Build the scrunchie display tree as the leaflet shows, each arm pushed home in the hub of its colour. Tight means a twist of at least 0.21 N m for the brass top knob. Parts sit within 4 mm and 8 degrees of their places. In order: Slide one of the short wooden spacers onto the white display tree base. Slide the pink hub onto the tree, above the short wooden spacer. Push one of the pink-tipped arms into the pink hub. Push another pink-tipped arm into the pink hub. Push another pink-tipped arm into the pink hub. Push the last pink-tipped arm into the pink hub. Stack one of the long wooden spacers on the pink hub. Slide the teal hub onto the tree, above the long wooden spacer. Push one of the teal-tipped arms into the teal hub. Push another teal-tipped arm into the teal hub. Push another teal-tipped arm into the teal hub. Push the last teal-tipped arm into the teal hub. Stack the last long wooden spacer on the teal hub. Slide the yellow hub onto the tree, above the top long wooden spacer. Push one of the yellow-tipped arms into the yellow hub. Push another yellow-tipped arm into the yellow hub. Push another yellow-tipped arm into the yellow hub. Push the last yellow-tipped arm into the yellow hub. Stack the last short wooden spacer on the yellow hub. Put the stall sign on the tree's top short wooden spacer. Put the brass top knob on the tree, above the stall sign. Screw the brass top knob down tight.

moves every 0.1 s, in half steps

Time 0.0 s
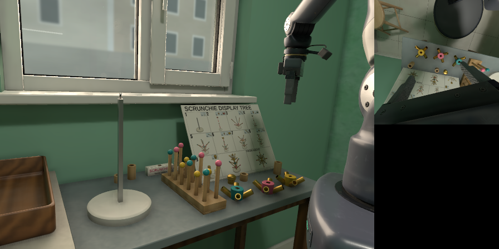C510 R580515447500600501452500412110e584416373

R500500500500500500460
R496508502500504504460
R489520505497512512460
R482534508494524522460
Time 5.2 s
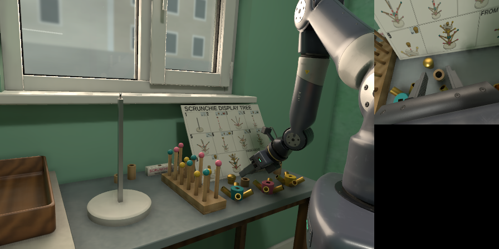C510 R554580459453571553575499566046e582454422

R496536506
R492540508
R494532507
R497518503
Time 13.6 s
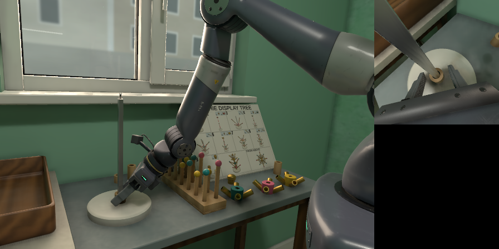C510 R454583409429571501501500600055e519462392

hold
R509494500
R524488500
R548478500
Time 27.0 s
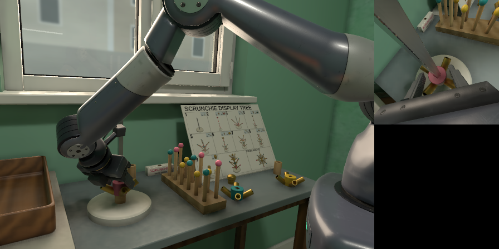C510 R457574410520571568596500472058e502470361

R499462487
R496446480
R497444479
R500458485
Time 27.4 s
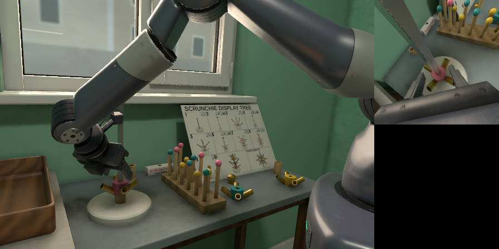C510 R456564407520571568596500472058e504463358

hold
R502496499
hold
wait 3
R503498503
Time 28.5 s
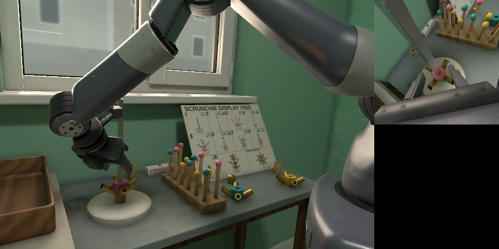C510 R456562406520571568596500472058e505462358

R506496489491504500469
R510494474478510501500
R515488456464516503500
R515482441450520507500
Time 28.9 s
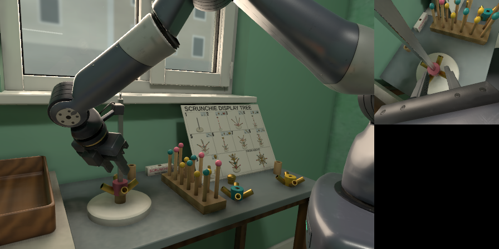C510 R457561402523578559595497467038e507458358

R509470432438522512500
R502456436431524517500
R493436450432524524500
R484418470432524530500
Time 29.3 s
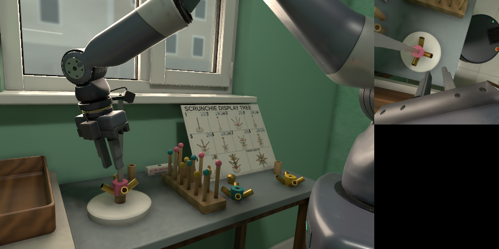C510 R458554389520597515589489456027e516447365

R478402494436522537500
R473390518442520543500
R476384539452518545500
R482386554461516546500
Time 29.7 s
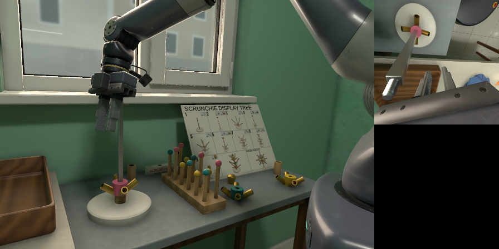C510 R452529390486593467584493446027e528438375

R491392569470514546500
R504406577479514542500
R525436585485514535500
R544472585489512525500
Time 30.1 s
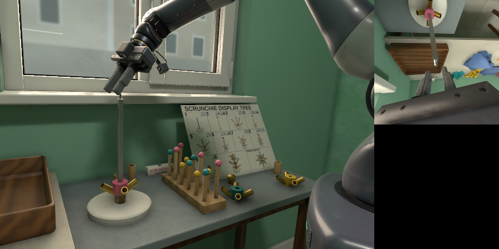C510 R453510407456577455578508438027e540434383

R561520578490510511500
R572554569486510504500
R580570561486510502500
R584570557488510503500
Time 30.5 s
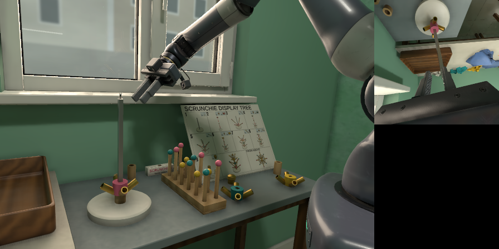C510 R467519423448570452572506431027e546437394

R588568551489510505500
R590568545487510506500
R593566542487512506500
R597564536488514507500
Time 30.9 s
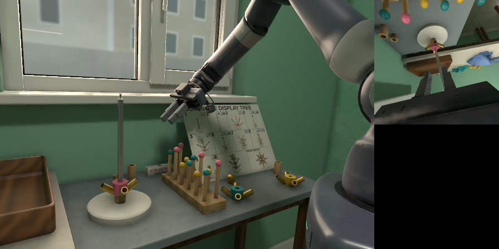C510 R487534434441563450566502425027e553443406

R597562527489514509500
R599562522490514511500
R592556516491514510500
R581544510493514510500
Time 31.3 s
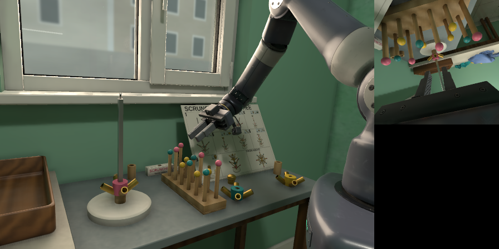C510 R505546439432555452558501419027e564450416

R561532504494512507500
R540522502495508504500
R517510499
R505502498
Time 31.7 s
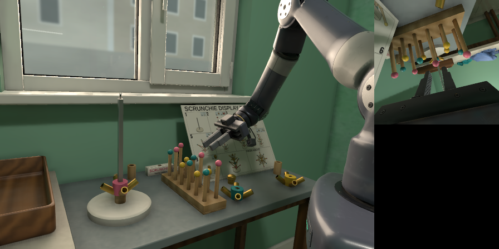C510 R517552440426550455552500415027e570453420

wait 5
R499500498
hold
R499498498
R499498498
hold
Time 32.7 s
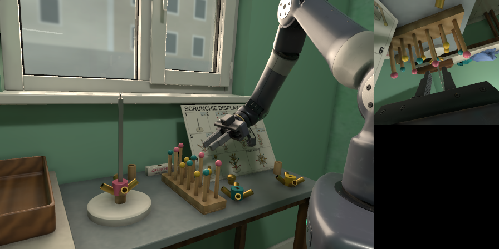C510 R517552440426550455552500415027e570453420

R496510495
R491528491
R484550488
R477566484
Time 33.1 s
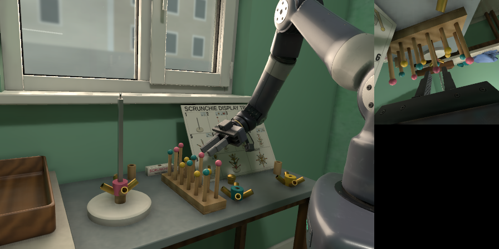C510 R515558438426550455552500415027e568457422

R476566485
R484552488
R490530493
R497512497
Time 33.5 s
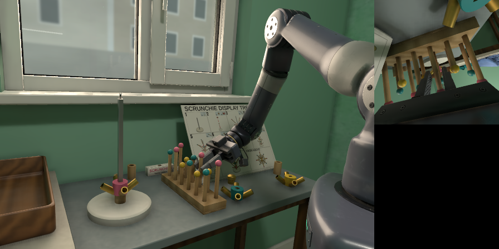C510 R511570436426550455552500415027e564465426

hold
hold
hold
R501498497500502500473
hold
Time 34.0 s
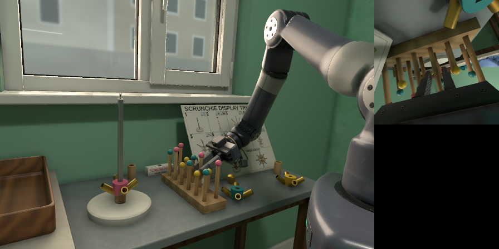C510 R510570436426550455552500414022e564465426

hold
hold
hold
hold
R500490500
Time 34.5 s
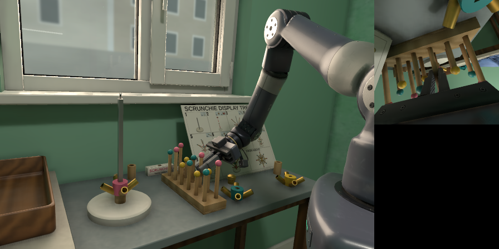C510 R510570436426550455552500414011e564465426

R500476500
R502460499499500498500
R501444497497504493500
R493428499489512481500
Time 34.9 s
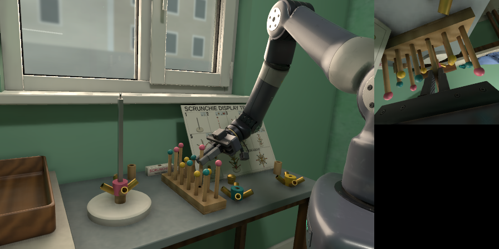C510 R510562436426551456550498414011e565458422

R481410502481522467500
R469406503475532459500
R454420505474536457500
R440440507476540456500
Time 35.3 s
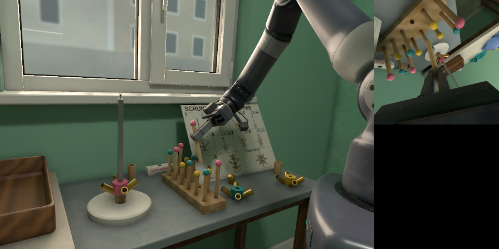C510 R504544437434564462527472408011e562441409

R431458507478542455500
R424474507479544457500
R420490507480546461500
R414502508483550462500
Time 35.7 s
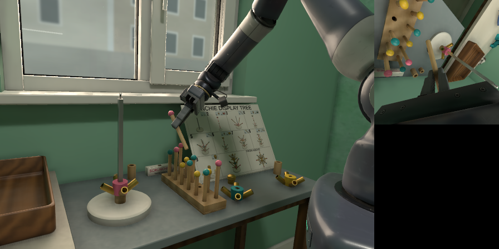C510 R488538438446578470486456412011e553438400

R411512507486550464500
R407524506488548468500
R399534505490544472500
R392542502493534479500
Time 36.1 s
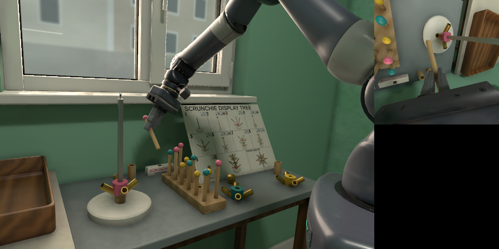C510 R467543440458588479446457428011e539446399

R392550498
R401556494
R413560486
R439552481
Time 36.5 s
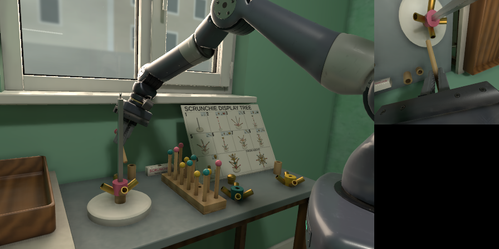C510 R444555438461590480439458432011e524463400

R471540480
R492522486
R501510493
hold
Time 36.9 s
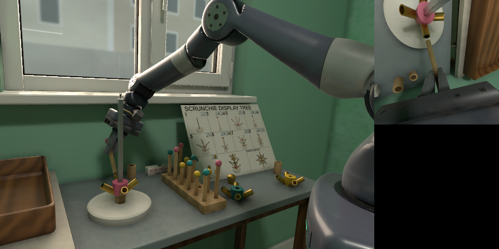C510 R440561435460589480439458432011e521468399

R502498499
hold
R503500497
R506504493502502499500
R509506490
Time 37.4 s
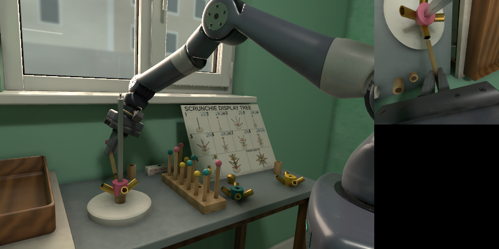C510 R441561435460590481439458433011e521467399

R510506487
R509510485
R509510485
R510512483
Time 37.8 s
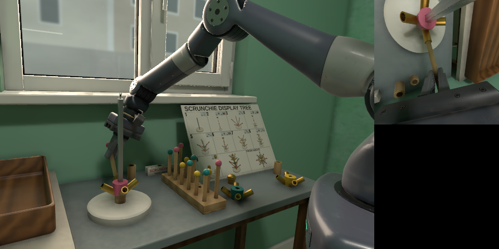C510 R442563432460590482439459433011e521465398

R513516479
R514518476
R515520476
R513516479
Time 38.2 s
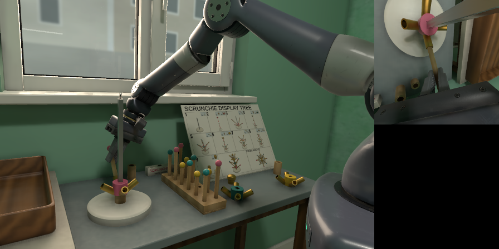C510 R444565429459590482439459433011e522463397

R509512485
R507508490
R503504497
R501500502
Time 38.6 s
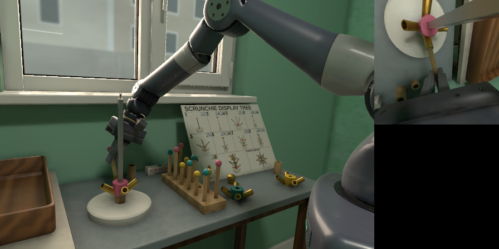C510 R444565429459590482439459433011e522463397

R499498503
R499496503
hold
hold
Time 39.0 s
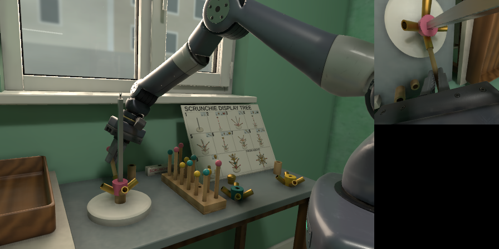C510 R443565429460590481439459433011e521464397

R503496501500500500516
hold
hold
hold
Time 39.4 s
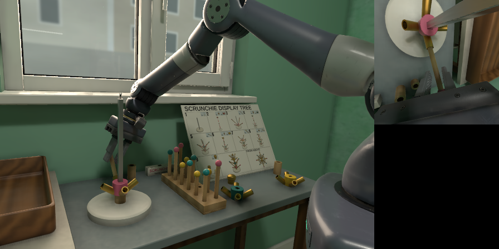C510 R443565430460590481439459433027e521464397

hold
R513492494
R527482488499502498500
R548470490498516490500
R565462498497530479500
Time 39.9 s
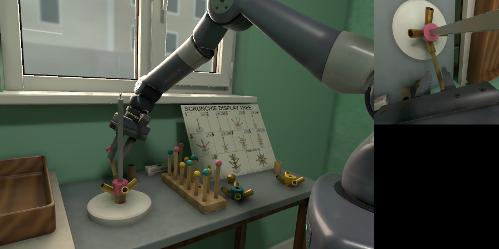C510 R447563428461590482437459434027e524458396

R569464513500544470500
R567472527501556462500
R559478535503562462500
R555482539505564463500
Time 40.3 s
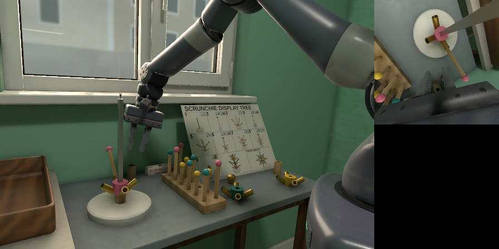C510 R463556433481598494408480467027e528450393

R550484539511564465500
R548486540516564467500
R546486541519564470500
R546486541523564472500
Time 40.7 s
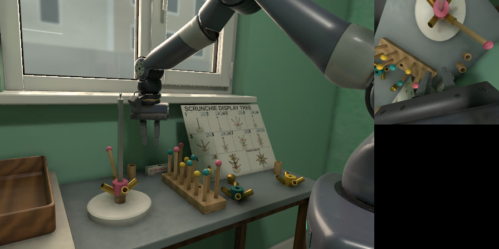C510 R473553442506600507401505514027e527452393

R546488541528562474500
R547488543531562475500
R549488546534562478500
R550492550538558481500
